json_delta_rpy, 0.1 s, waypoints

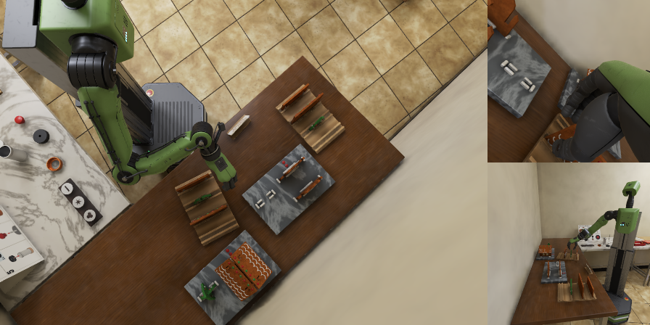R 411 -431 166, -9 -25 -96, 66 -74 13, 31, tips 15 24 125, 21 69 125, 4 70 125, -12 70 122. Base. Camera 472 -570 1397, 1 16 -99, 100 -2 0

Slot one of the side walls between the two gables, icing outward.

{"arm": {"position": {"x": -78.8, "y": 4.3, "z": -4.1}, "rotation": {"roll": -3.8, "pitch": 5.7, "yaw": -2.6}, "grip": 0.31, "thumb": {"thumb_x": 0.1, "thumb_y": 0.0, "thumb_z": 0.0}, "index": {"index_x": 0.0, "index_y": 0.2, "index_z": 0.3}, "middle": {"middle_x": 0.1, "middle_y": 0.7, "middle_z": -0.4}, "ring": {"ring_x": 0.0, "ring_y": 0.5, "ring_z": 0.1}}}
